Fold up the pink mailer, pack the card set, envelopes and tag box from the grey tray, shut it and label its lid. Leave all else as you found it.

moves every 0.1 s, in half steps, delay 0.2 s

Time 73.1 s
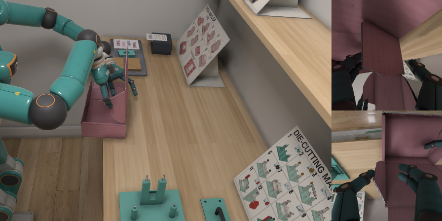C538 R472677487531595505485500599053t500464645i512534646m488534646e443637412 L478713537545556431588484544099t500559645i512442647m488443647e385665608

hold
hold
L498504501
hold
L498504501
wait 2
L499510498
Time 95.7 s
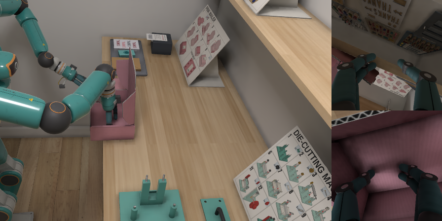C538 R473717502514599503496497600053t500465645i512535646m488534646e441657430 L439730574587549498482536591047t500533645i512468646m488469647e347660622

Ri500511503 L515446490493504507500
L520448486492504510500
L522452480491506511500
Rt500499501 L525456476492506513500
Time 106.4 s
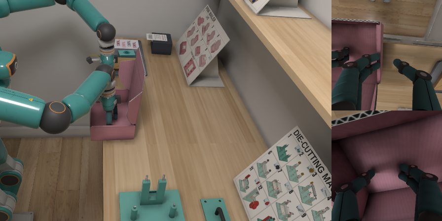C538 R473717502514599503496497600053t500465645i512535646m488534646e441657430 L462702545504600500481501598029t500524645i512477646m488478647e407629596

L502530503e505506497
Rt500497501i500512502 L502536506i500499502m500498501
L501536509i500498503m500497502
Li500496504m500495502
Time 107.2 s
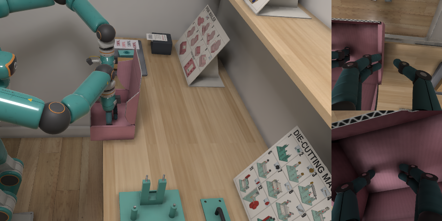C538 R473717502514599504496497600052t500465645i512535646m488534646e441657430 L462704544505600498481503598026t500524645i512480644m488481645e407629596

R501492504497496499500 L492496513t500520500i500469504m500466501
R509484516497488492500i500510502 L484476523t500524500i500458500m500462498
R518482526497480482500t500499500i500504501 L479460536t500525500i500458496m500476498
R520488532497474478500t500502499i500493499 L475456559502496499500i500485497m500491499
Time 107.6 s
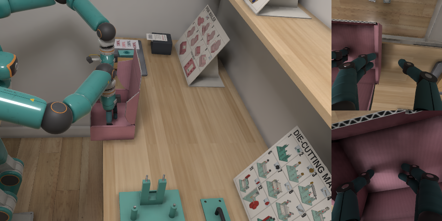C538 R474717502514599503494498600059t500462647i512543648m488534646e442657430 L461703547503600499480501598063t500539645i512460649m488456648e406629597

R519500535497472478500t500503498i500490498 L472472575501492502500i500501500
R524504535497472478500t500502499 L476488575501482502500i500508501m500502501
R528504534497474478500i500496499 L484498565499472503500e461486527
R536508524499482481500 L490504556498466501500
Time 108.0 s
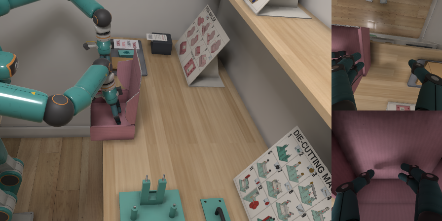C538 R479714510529596505475503597055t500464646i512537647m488534646e442654434 L455694560504600501476500597103t500559646i512437646m488440646e397624605

R546510514501492484500i500499500 L493504556498462501500
R552512512502498489500 L492508555499462503500
R557506512503500491500 L492504555499462503500
R558502511503500491500 L492504555498462501500
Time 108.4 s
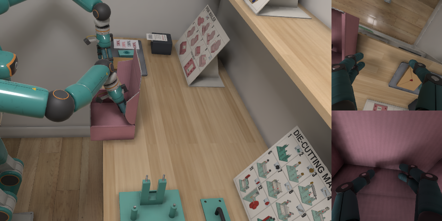C538 R488714514541591508465508593053t500464645i512535647m488534646e441653439 L453693573503600501451501587101t500559645i512441646m488442647e389622611

R558502511502500492500 L492504555498464501500
R557502512502500492500 L492504555498464501500
R558504511503500491500 L490504556498462501500
R558504511502500489500 L490504556498462501500
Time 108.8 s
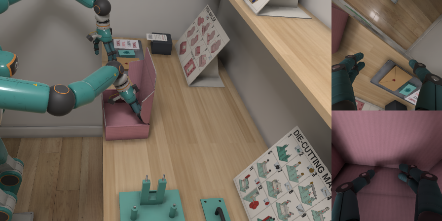C538 R499714517546588509466508594053t500464645i512535647m488534646e440653445 L451693583503600501432501573101t500559645i512441646m488442647e383621614

R556502510500500490500 L492504555499464503500
R519492504502500496500 L492504555499464503500e483492507
R474482494502502503500 L492504555498464501500
R455466485506506515500e521478449 L492500555500462500500
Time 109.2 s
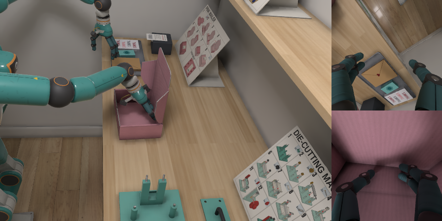C538 R513713520553584510466509594053t500464645i512535647m488534646e437652454 L449693596501600501412501548101t500559645i512441646m488442647e378621617

R458452481508508526500 L490500553500462500500
R460448481509508535500 L490502556498462501500
R461450483509508538500 L490504556498464501500
R466448475509510535500 L492504555498464501500
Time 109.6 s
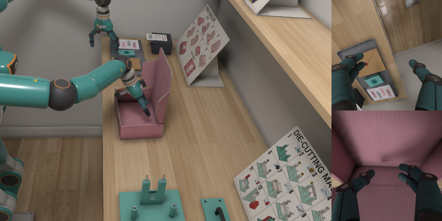C538 R505706517545589512469503595053t500464645i512535647m488534646e441648446 L447693607501600501403501525101t500559645i512441646m488442647e374620618

R467446467510512529500 L492502555498462501500
R475446449513516518500 L492502555500462500500
R485446433513518508500 L490502553500464500500
R491446416514520503500 L493502536499476503500
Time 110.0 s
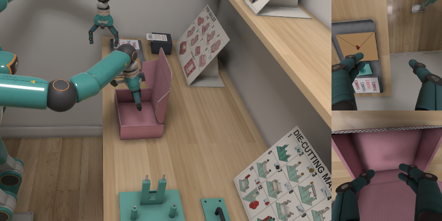C538 R496693510522596518478487597053t500464645i512535647m488534646e443644439 L445694620501600500400501493101t500559645i512441646m488442647e372620620

R492446411513522498500
R493448410513522498500e488486394
R492448411516522501500e481482402
R489448410517522507500
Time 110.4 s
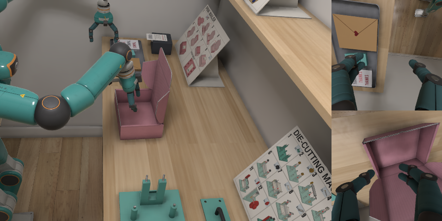C538 R494681492526594524494477597053t500464645i512535647m488534646e444642417 L444694626500600499402500479101t500559645i512441646m488442647e371621620

R486448413519522514500
R484456414520520518500
R484452414520520522500
R482452415522522524500
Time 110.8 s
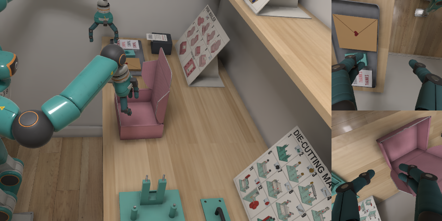C538 R491669473525591532511464593053t500464645i512535647m488534646e438638397 L444694626500600500402500479101t500559645i512441646m488442647e371621620

R482452415520522522500
R482454415520520522500
R484454417522520521500
R487470443515514514500
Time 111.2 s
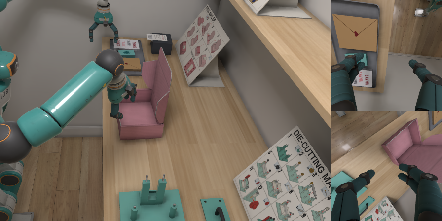C538 R487658455516589543532454583053t500464645i512535647m488534646e430636382 L444694626500600500402500479101t500559645i512441646m488442647e371621620

R495488479
hold
hold
R500502500
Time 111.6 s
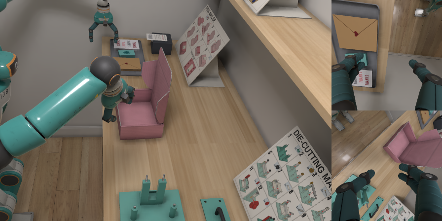C538 R485653445513586550543450575053t500464645i512535647m488534646e424635374 L444694626500600500402500479101t500559645i512441646m488442647e371621620

hold
hold
R499500498 L497498499
hold
L499500498
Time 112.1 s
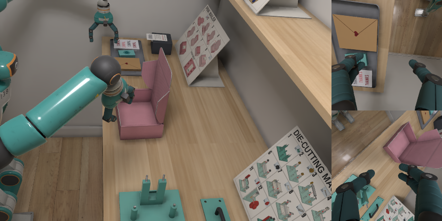C538 R485653445512586549542450576053t500464645i512535647m488534646e425635374 L444694626500600500402500479101t500559645i512441646m488442647e371621620

hold
hold
B502501500
B511503501
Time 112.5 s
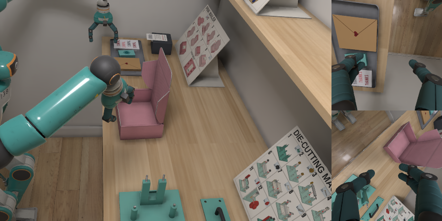C538 R484653445512586549542450576053t500464645i512535647m488534646e424634374 L444694626500600500402500479101t500559645i512441646m488442647e371621620

B525506504
L507504503500500500500 B539510506
B549513507
B554514507
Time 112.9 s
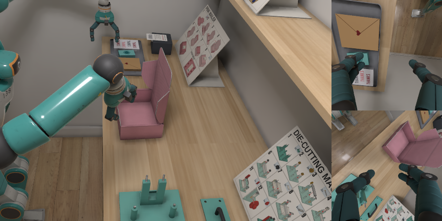C538 R488652447513586550542450576053t500464645i512535647m488534646e429634376 L446693628500600500402500479101t500559645i512441646m488442647e375621622

B552513507
L497498499 B544511506
B531508504
B516504502
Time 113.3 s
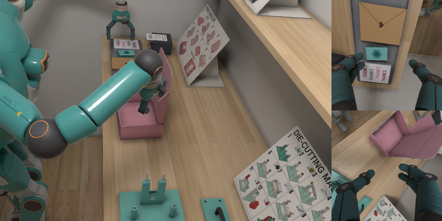C538 R511653461511586550540451577053t500464645i512535647m488534646e453634387 L466694640500600500403500477101t500559645i512441646m488442647e392621632

hold
hold
hold
hold
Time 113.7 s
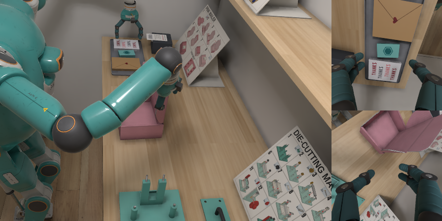C538 R520653466510586550540451577053t500464645i512535647m488534646e462634392 L473694645500600500403500476101t500559645i512441646m488442647e400621636

hold
hold
hold
hold
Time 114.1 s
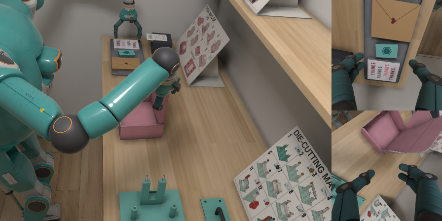C538 R519653465511586550540450577053t500464645i512535647m488534646e461635392 L472694644500600500403500476101t500559645i512441646m488442647e399621636

hold
L501508502
L501540504
L501576509500498500500
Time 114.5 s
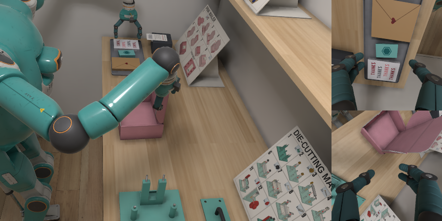C538 R519653465511586550540450577053t500464645i512535647m488534646e461634392 L472694644500600500403500476101t500559645i512441646m488442647e399621636

L502590510
L501582509500498500500
L501562504
L499544503
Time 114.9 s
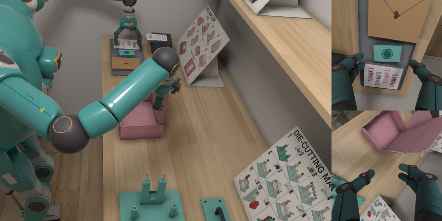C538 R519653465511586550540450577053t500464645i512535647m488534646e461635392 L472705646500600500403500475101t500559645i512441646m488442647e402626636

L498534501
L500528500
L500516500
hold
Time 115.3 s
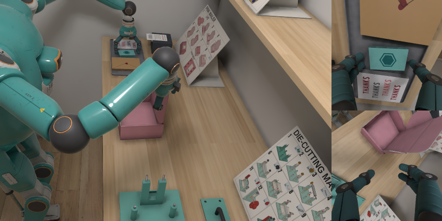C538 R519653465511586550540450577053t500464645i512535647m488534646e461634392 L472718647500600500403500474101t500559645i512441646m488442647e404631635

hold
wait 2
R501498502
hold
hold
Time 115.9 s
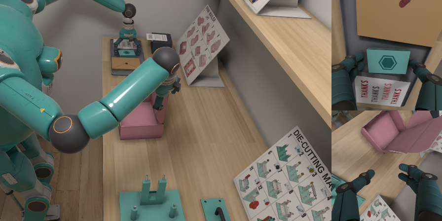C538 R519653465511586550540450577053t500464645i512535647m488534646e461634392 L472720646500600500403500475101t500559645i512441646m488442647e404632635

hold
Lt500493500i500509500m500508500
Lt500490500i500513500m500511500
Lt500490500i500512500m500511500
Lt500492500i500506500m500504500
Lt500501501i500501501m500499500
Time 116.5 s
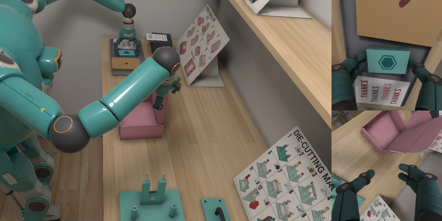C538 R519653465511586550540450577053t500464645i512535647m488534646e462634392 L472720647500600500403500474089t500555645i512448646m488448647e404632635

Lt500496501i500508500m500506500
Lt500486500i500515499m500514499
Lt500478499i500519499m500518499
Lt500479499i500516499m500514499
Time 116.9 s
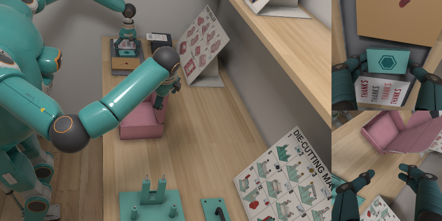C538 R519653465511586550540450577053t500464645i512535647m488534646e462634392 L472720647500600500403500474083t500552646i512453647m488452647e404632635

Lt500478498i500519498m500517498
Lt500481499i500516499m500514499
Lt500484499i500514499m500512499
Lt500487499i500512499m500510499
Lt500488500i500511500m500509500
L500488500t500492500i500508500m500506500
L500464500t500493500i500507500m500505500
L500436500t500491501i500508500m500506500e490464502
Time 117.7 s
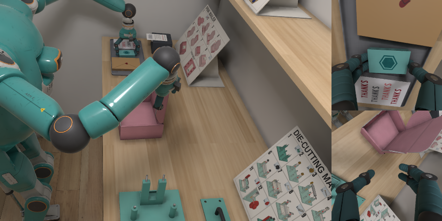C538 R519653465511586550540450577053t500464645i512535647m488534646e462634392 L472720646500600500403500475079t500552645i512455647m488455647e404632635

L500414500m500507500
L500408493t500489500i500509499
L498416477
L497440453t500488500m500508500
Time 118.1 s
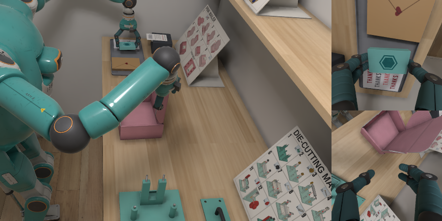C538 R519653465511586550540450577053t500464645i512535647m488534646e462634392 L472705647500600500403500474080t500552646i512455647m488455647e402626636

L496466427t500489500
L497486407
L496496396
L495498391e513490494
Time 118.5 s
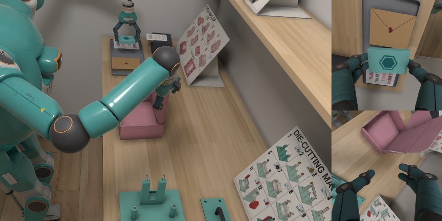C538 R519653465511586550540450577053t500464645i512535647m488534646e462634392 L472694634500600500403500474079t500552645i512455646m488455647e399620636

L495500391498502501500e519490492
L495500391
L494504392
L496498393
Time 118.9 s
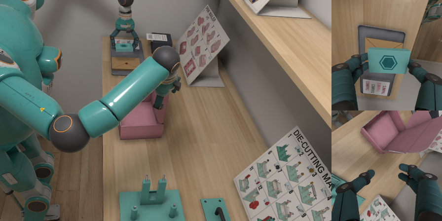C538 R519652465511586550540450577053t500464645i512535647m488534646e462634392 L471693614500600500403501475079t500552645i512455646m488455647e401618635

L494500392t500490500i500509500m500507500
L495500391e552500476
L498500392498502501500e559500469
L503502391e564506463
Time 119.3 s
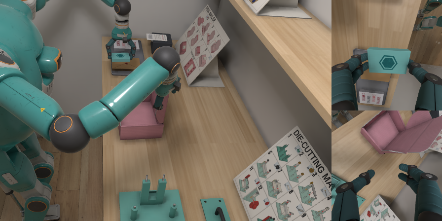C538 R519653465511586550540450577053t500464645i512535647m488534646e462634392 L470693591500600500403500475079t500552645i512455646m488455647e409620632

L506504393e569508455
L512508394e573510447
L519508394
L522508395
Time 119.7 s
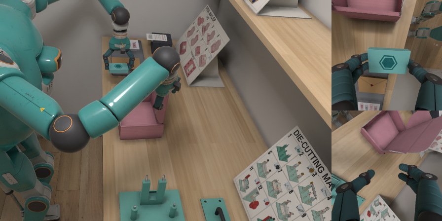C538 R519653465511586550540450577053t500464645i512535647m488534646e461634392 L470694565500600500403500476080t500552645i512455647m488455647e423620624

L522506395
L523508396497502499500
L527508399e556510420
L530508403e551506416
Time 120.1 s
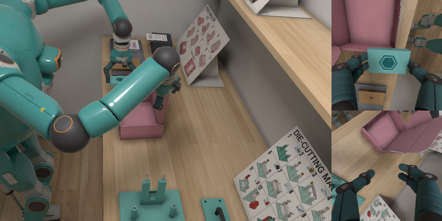C538 R519653465511586550540450577053t500464645i512535647m488534646e462634392 L475696542500600501403500476080t500552645i512455647m488455647e439623609

L532508410
L538506418
L543504424
L546504429
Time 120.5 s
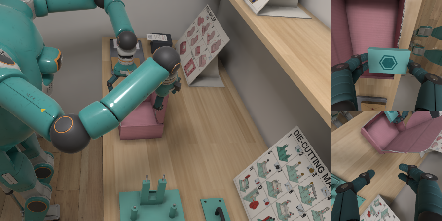C538 R519653465511586550540450577053t500464645i512535647m488534646e462635392 L482698521500600500403500477080t500552645i512455647m488455647e451626591

L548504433
L548506433
L547506434
L535504449
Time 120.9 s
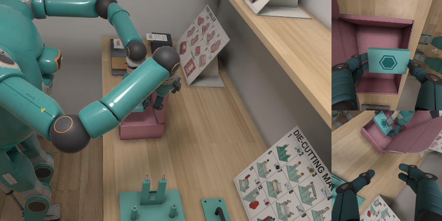C538 R519653465511586550540450577053t500464645i512535647m488534646e462634392 L492699506499600500403499477080t500552645i512455647m488455647e456629573

L517502476
hold
hold
hold
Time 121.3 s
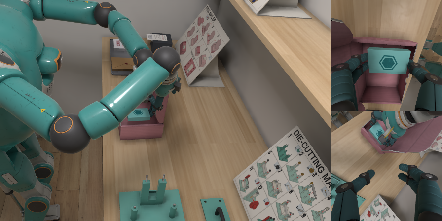C538 R519653465511586550540450577053t500464645i512535647m488534646e462634392 L499699497500600500403500477080t500552645i512455647m488455647e457631559

hold
L505522504e499506496
L508546509e499520496
L506556505e499530496
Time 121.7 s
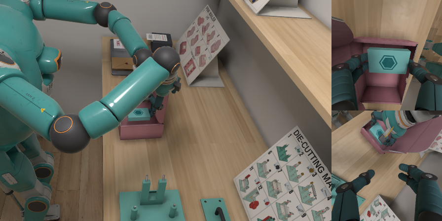C538 R519653465511586550540450577053t500464645i512535647m488534646e462634392 L499700497500600500403500477080t500552645i512455647m488455647e457631559

L501558502e500534493
L500552500e499530491
L501548502e497526492
L503540501e499524491
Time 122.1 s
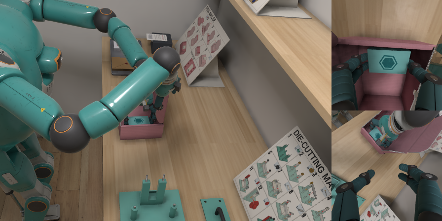C538 R519653465511586550540450577053t500464645i512535647m488534646e462634392 L500710498500600500403500477080t500552645i512455647m488455647e457637558

L504530499e500518493
L503516501
hold
hold
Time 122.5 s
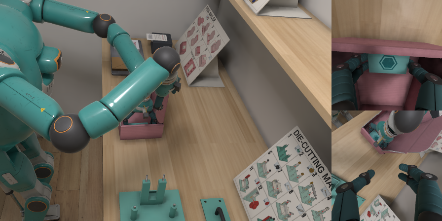C538 R519653465511586550540450577053t500464645i512535647m488534646e462634392 L500720499500600500403500477080t500552645i512455647m488455647e456642556

hold
Lt500492500i500507500m500506500
Lt500497500i500502500m500502500
L500502500t500501500i500499500m500499500
Lt500502500i500498500m500498500
Lt500503500i500497500m500496500
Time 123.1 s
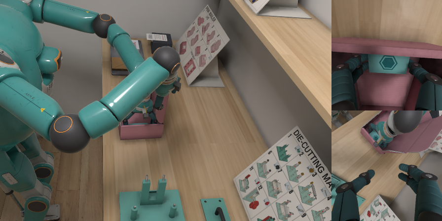C538 R519653465511586550540450577053t500464645i512535647m488534646e462634392 L500720499500600500403500477081t500553645i512455647m488455647e456642556

Lt500504500i500496500m500495500
Lt500510500i500487500m500484500
Lt500516500i500480500m500475499
Lt500511500i500485500m500476498
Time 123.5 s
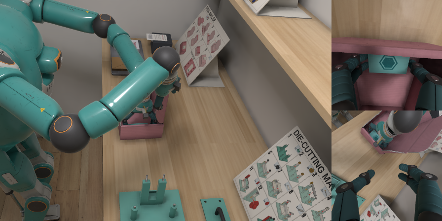C538 R519653465511586550540450577053t500464645i512535647m488534646e462634392 L500720499500600500403500477087t500556645i512452647m488453647e456642556

Li500490499m500485497
Lt500502500m500498500
Lt500503500m500503501
hold
